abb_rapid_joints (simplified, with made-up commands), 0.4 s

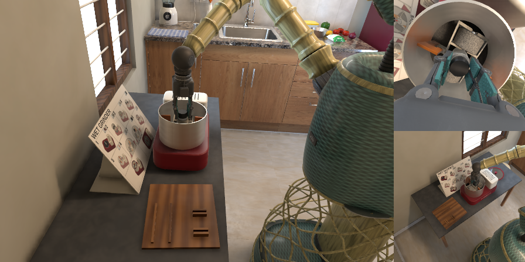R joints 140 33 34 113 124 59 130, 674 -194 230, -1 -1 -100, -99 -15 1, 40. Torso joints 541. Base. Camera 651 793 803, -3 -83 -56, -100 1 5
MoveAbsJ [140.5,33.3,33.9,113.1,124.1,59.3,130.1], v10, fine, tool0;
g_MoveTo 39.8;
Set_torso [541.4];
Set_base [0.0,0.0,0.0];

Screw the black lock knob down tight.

MoveAbsJ [139.7,34.2,35.2,113.1,123.3,60.0,124.3], v20, fine, tool0;
g_MoveTo 34.2;
Set_base [0.0,0.0,0.1];
